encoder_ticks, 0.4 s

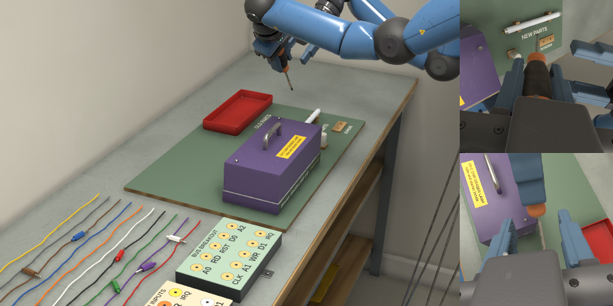R joints 37 -3 126 48 -100 -69, 461 -300 279, 62 45 -65, 70 -68 20, 50. L joints -36 47 54 39 -96 -5, 502 -260 272, -33 -54 -78, -61 -50 61, 30. Torso joints 819. Base. Camera 788 1435 873, -9 -89 -45, -100 8 2
2470,2017,3485,2592,911,1260,50,1642,2583,2659,2495,959,1990,30,819,0,0,2048

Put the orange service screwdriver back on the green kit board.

2435,2018,3452,2574,950,1262,50,1643,2583,2658,2495,959,1990,0,819,0,0,2048
